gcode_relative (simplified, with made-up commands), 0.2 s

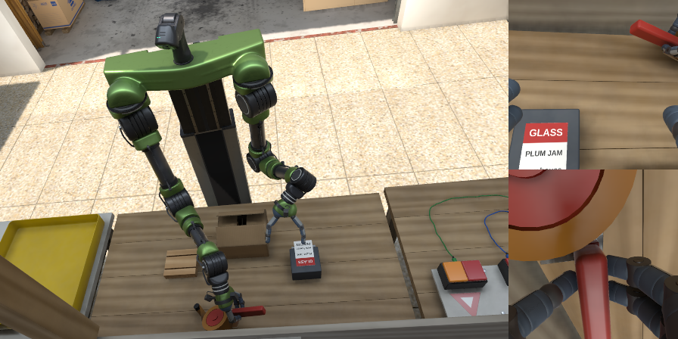R 651 6 883, 19 27 -95, -96 24 -12, 16, tips 0 -19 145, 12 15 145, -12 14 145. L 471 230 1031, 71 -17 -68, -22 -98 1, 116, tips 0 67 145, 12 -66 147, -12 -66 146. Base. Camera 1154 149 2273, -65 1 -76, 15 98 -12

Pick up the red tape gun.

T1 G91 G1 X-0.6 Y-11.2 Z18.7 A4.1 B-5.9 C-4.6 S1.6
T2 G91 G1 X-0.1 Y-0.3 Z0.1 A0.0 B0.0 C0.0 S116.1
